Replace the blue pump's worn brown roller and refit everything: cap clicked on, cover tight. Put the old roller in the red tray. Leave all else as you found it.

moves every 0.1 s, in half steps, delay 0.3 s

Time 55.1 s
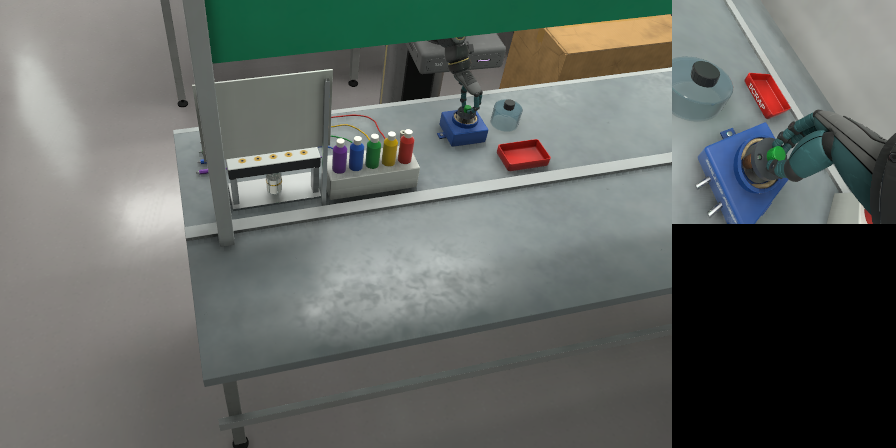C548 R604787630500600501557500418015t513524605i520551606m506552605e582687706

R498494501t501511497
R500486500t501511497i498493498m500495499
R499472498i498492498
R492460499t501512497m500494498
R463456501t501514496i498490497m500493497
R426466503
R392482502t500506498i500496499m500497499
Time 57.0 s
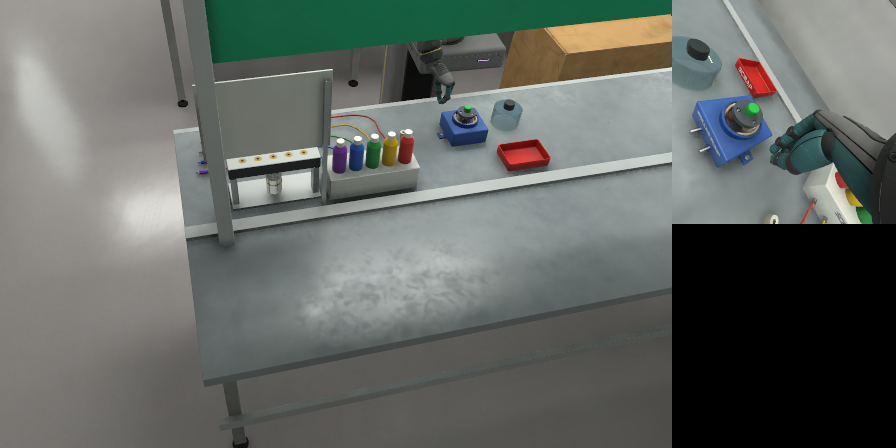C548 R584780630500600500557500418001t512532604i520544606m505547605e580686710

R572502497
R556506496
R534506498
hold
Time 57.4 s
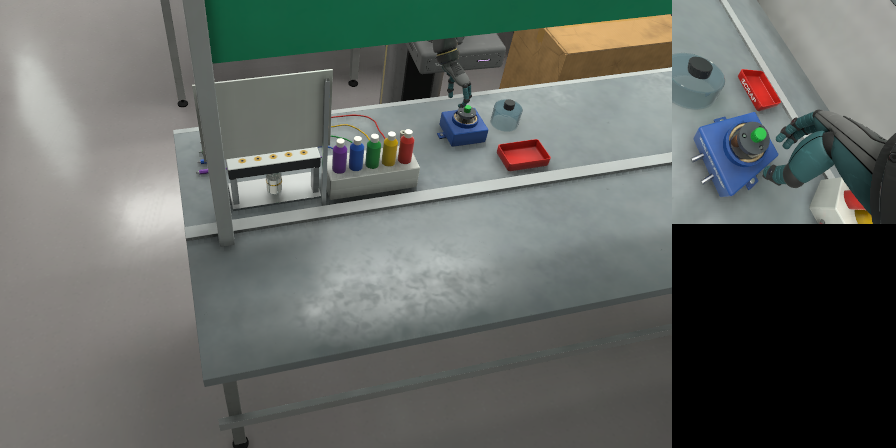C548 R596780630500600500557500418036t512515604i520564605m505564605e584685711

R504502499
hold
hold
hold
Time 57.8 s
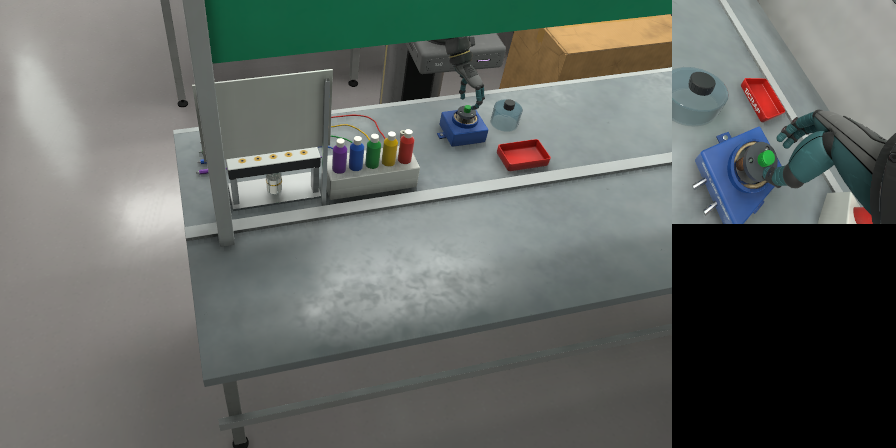C548 R604781630500600501557500418038t512514604i520564605m505564605e585685710

hold
hold
R497500500
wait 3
R500510500t500504500i500497500m500496500
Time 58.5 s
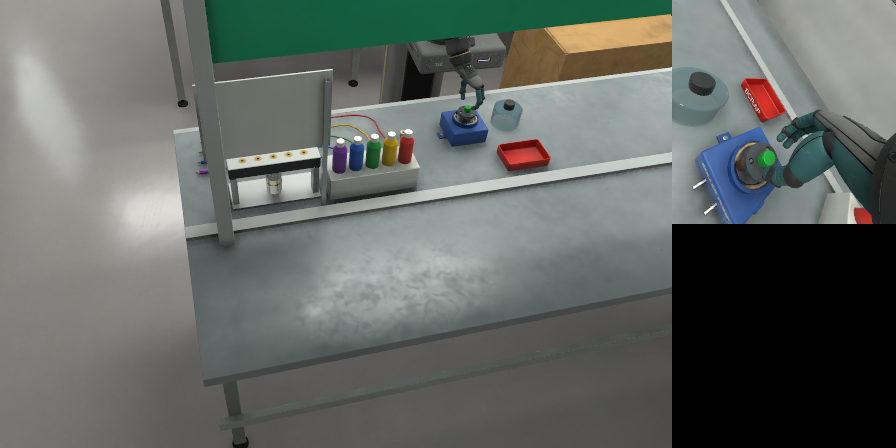C548 R604781630500600500557500418038t512514604i520564605m505564605e585685710

R500522500t500505500i500496500m500495500
R500530500t500505500i500495500m500495500
R502530499t500504500i500496500m500495500
R502520499t500504500i500496500m500495500
R500510500i500496500m500495500
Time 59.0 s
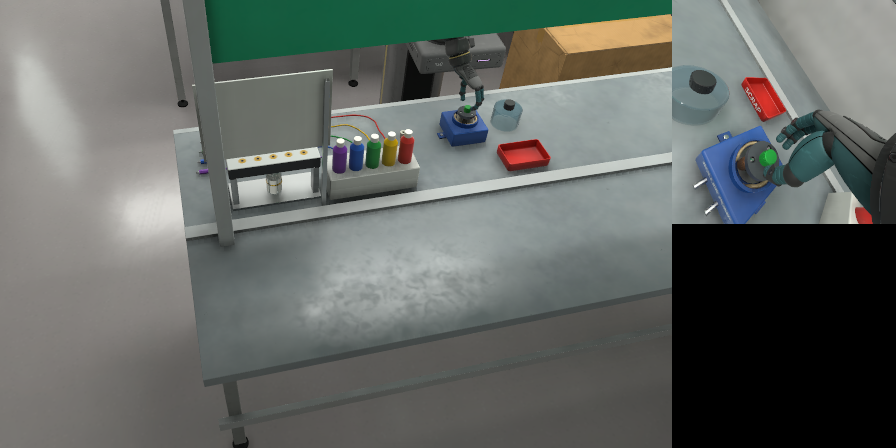C548 R604783630500600500557500418032t512516604i520562605m505561605e584685709

Rt500503500i500496500m500495500
Rt500503500i500496500m500495500
Rt500504500i500496500m500495500
Rt500504500i500496500m500500499
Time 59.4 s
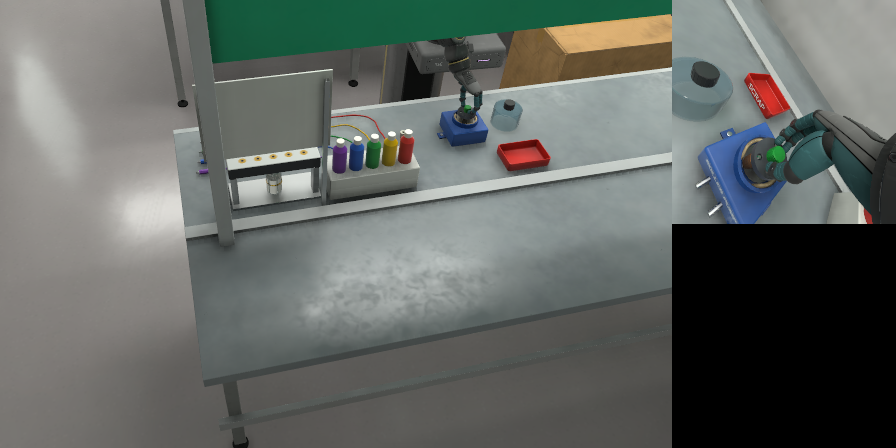C548 R604787630500600500557500418022t513521604i520557605m505555605e582687706

Rt500504500i500495500m500501499
Rt500503499i500498499m500496498
Rt501512496i499494497m500491497
Rt502517494i498492497m500489496
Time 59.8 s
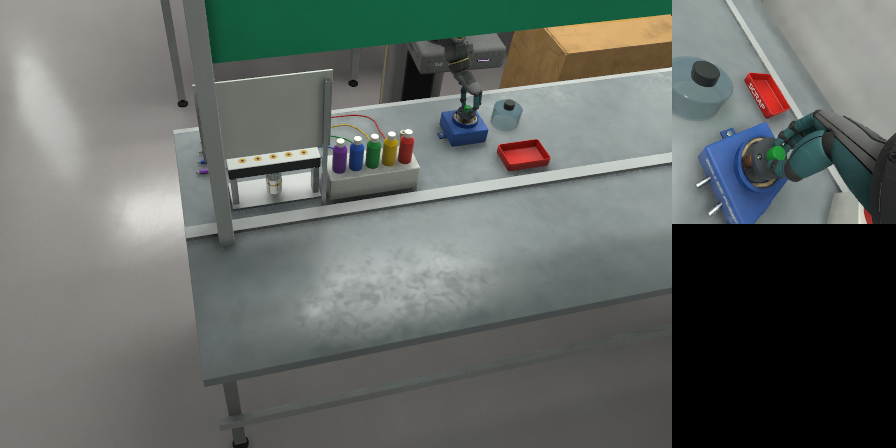C548 R604787630500600500557500418015t513524604i520553605m505552606e582687706

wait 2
Rt501515495i499492497m499490496
hold
R500500500
Rt501518493i498491497m499489495
Rt502520492i498490497m499488495
Rt501517494i499492497m499490496
R500498500t501517494i499491497
R499494498t501518494
R499492498t501518493
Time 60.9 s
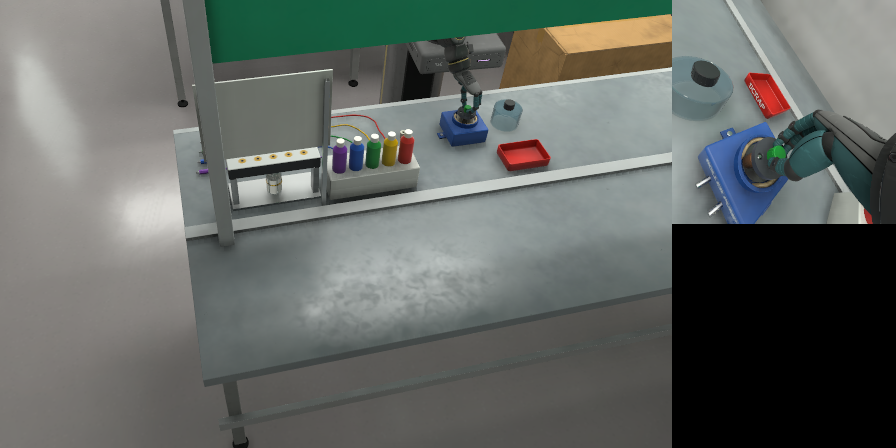C548 R604787630500600500557500418012t513526604i520551605m505551605e582687706

R499488498t502519492m500489495
R500486500t502522491i498489496m500488494
R500482500t502524489i497487495m500487493
R500484500t501517494i498491497m500490496
R499484498
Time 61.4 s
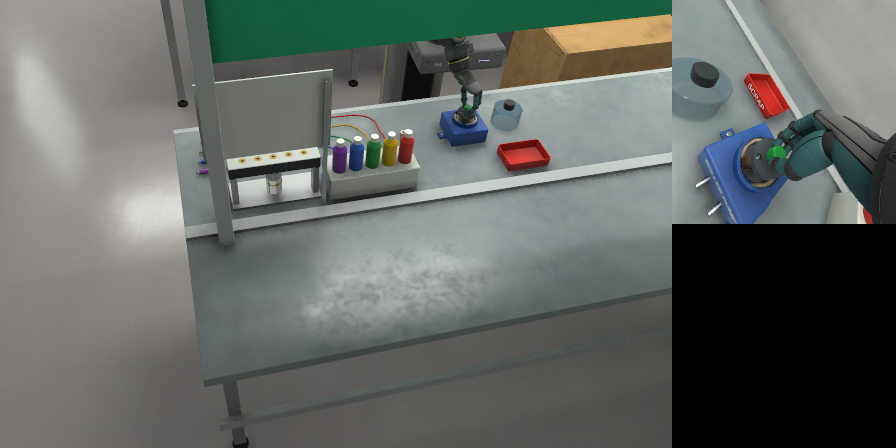C548 R604786630500600500557500418011t513527604i521551605m505550605e582687707

hold
Rm500490495
hold
hold
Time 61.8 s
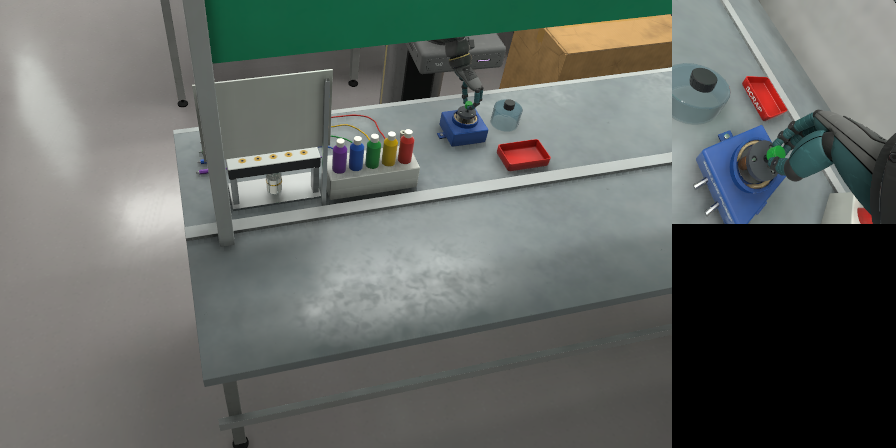C548 R604783630500600500557500418011t513527604i520551605m505550606e584685709

R487488500t501516494i498492497m499491496
R467478501t501514496i498493498m499492497
R427476502t500512496i499494498m500493497
R393486503i499494498
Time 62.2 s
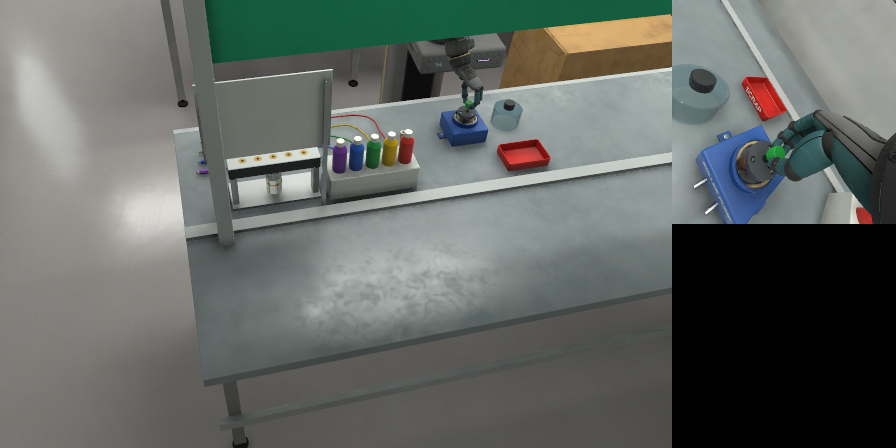C548 R604783630500600500557500418012t513526604i520551605m506550605e584685709

R370514504t500511496m500494497
R370546504t500511497i499495498
R403588503t501512496
R440618502t501514496i499494498m500493497
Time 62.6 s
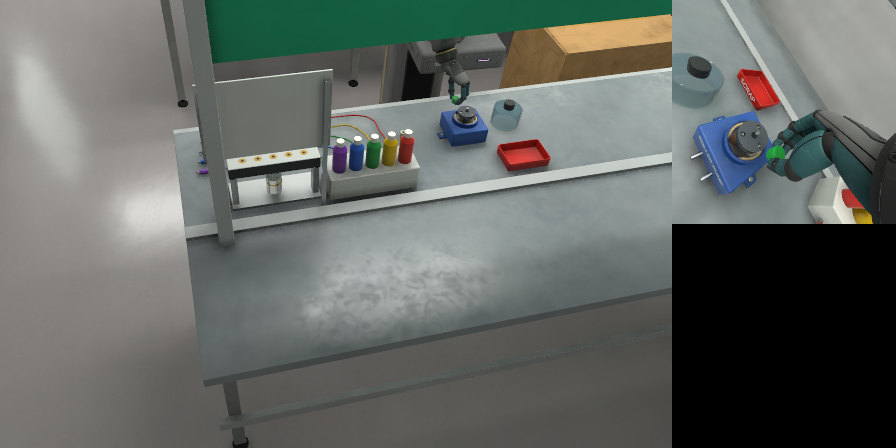C548 R591780630500600500557500418012t513526604i520551605m506550606e584685711

R474624500t502516495m500492497
R493608501t502515495
R500574500i498493498
R502544499
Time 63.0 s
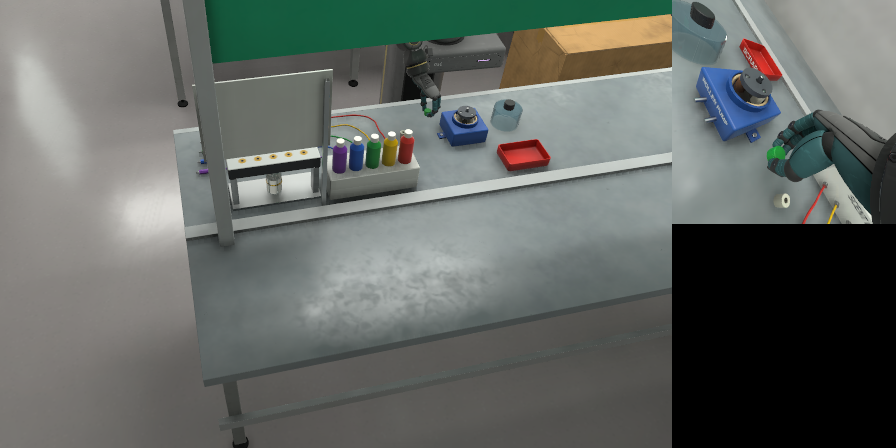C548 R575795631501600500557500418012t512526604i520551605m506550605e571691705

R502518499
Rt500509497i499495498m499494497
hold
hold
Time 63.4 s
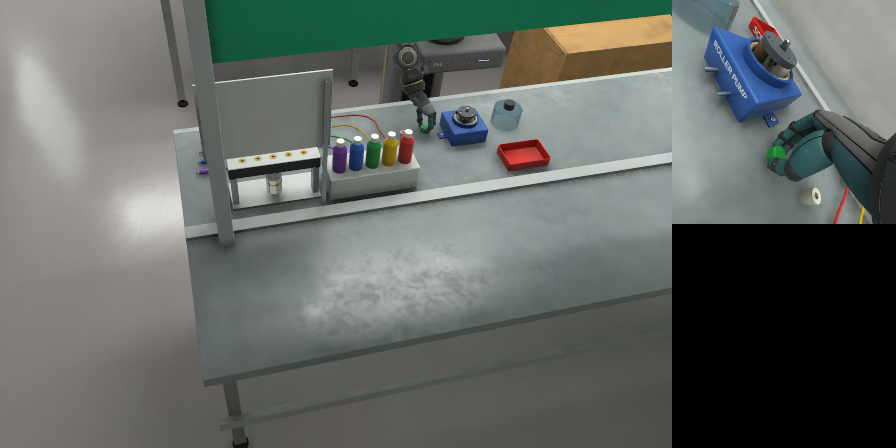C548 R574808631501600500557500418012t513526604i520551605m506551606e561700700

Rt501510497i499496499m500495498
hold
hold
R500500500500502500500t500505499i500498499m500497499
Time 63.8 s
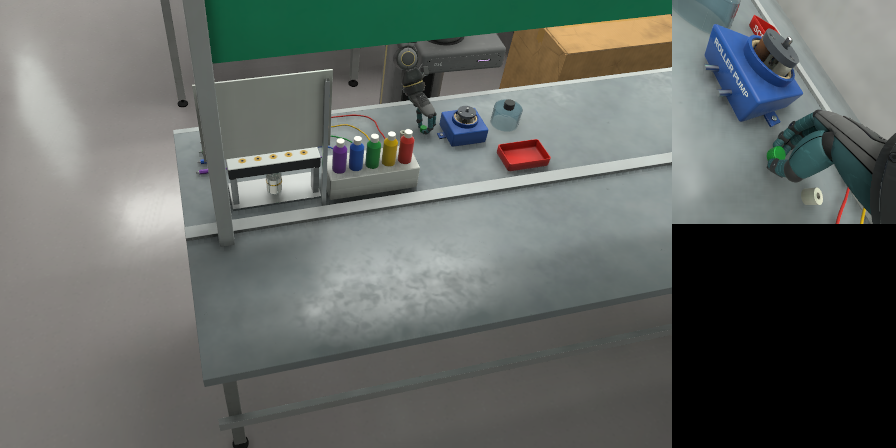C548 R574808631500600500557500418012t513525604i520551605m505550605e560700699

R500500500500504500500t499500500i500499500m499500500
R500500500500502500500t500499500i500501500m500501500
R499498498500498500500t500499500i500502500m500502500
R499490498t500498500i500503500m500502500
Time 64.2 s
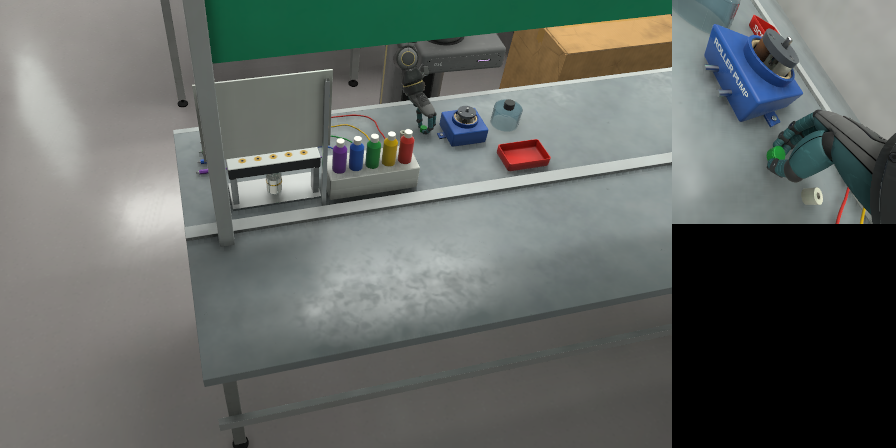C548 R574808631500600500556500417013t513525604i520551605m505551605e560700699

R500482500t500497500i500503500m500503500
R502476499t500491500i500509500m500511500
R502476499t500486500i500514500m500516499
Rt500483500i500517500m500518499
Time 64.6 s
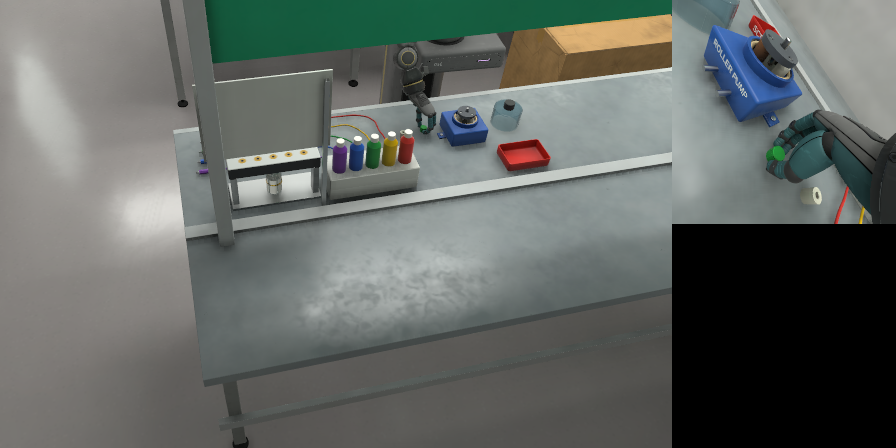C548 R574807631500600500557500418018t512523604i520554605m505553606e560700700

R500492500t500482500i500518500m500518500
Rt500487500i500514500m500514500
Rm500508500
hold
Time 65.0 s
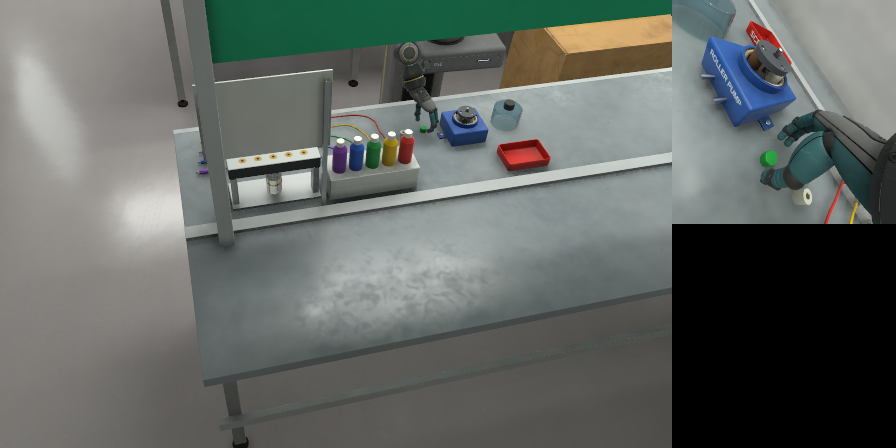C548 R574804631500600500557500418051t512507604i520570605m505571605e563697701

R500496500t501498500i500502500m500502500
R502482499t501496500i500504500m500504500
R502464499i500504500
R504438499t500498500
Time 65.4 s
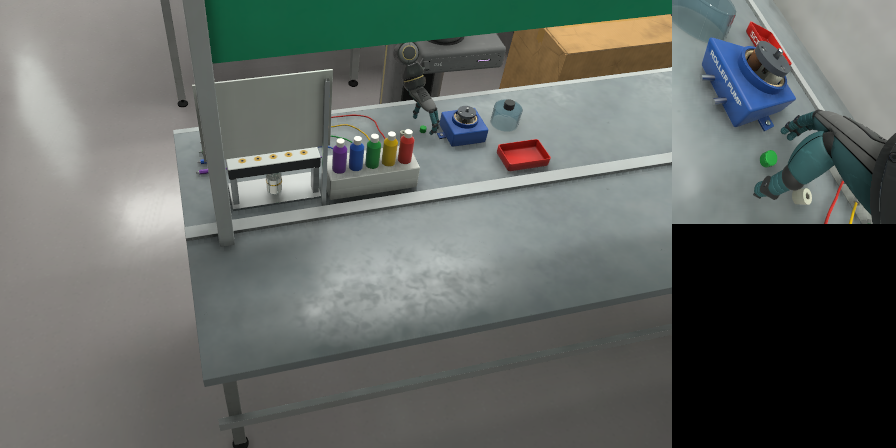C548 R574804631500600500557500418072t512497604i520581605m505582605e563697701

R510418500
R524408498
R544408498
R576426496
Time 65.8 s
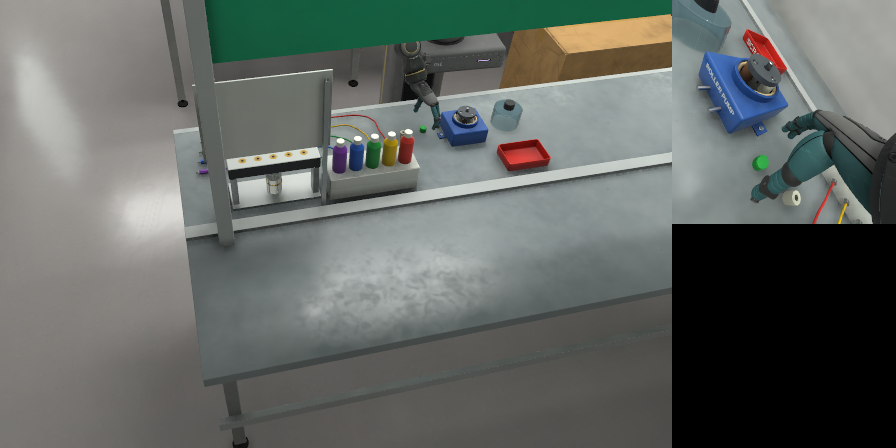C548 R575796631500600500557500418080t513493604i520586605m505585605e567694703

R603448497
R617476496
R614494496
R586510496
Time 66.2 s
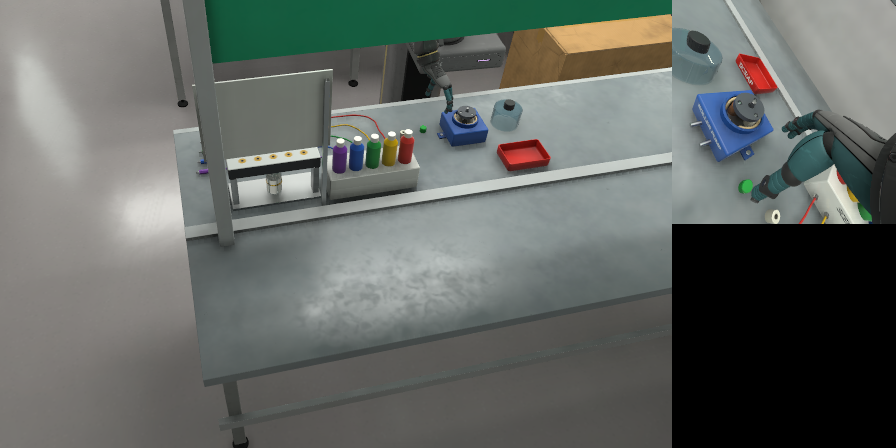C548 R584782630500600500557500418080t513493604i520586605m505585605e578687709

R554518498
R527516499
hold
hold
